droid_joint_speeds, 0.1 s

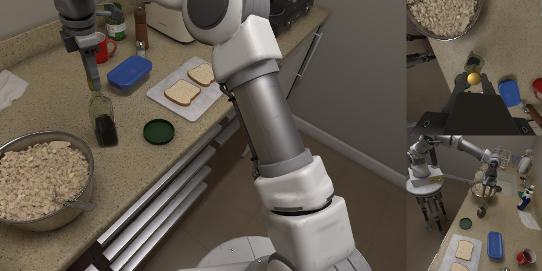R joints -17 50 33 63 -26 74 -68, 532 341 239, 0 0 -100, 90 43 0, 32. Torso joints 432. Camera -38 195 709, 62 -17 -77, -13 -99 11

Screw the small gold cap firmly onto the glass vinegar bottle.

[-0.14, -0.12, -0.37, 0.11, 0.29, -0.16, 1.64, 1.00, 0.000]
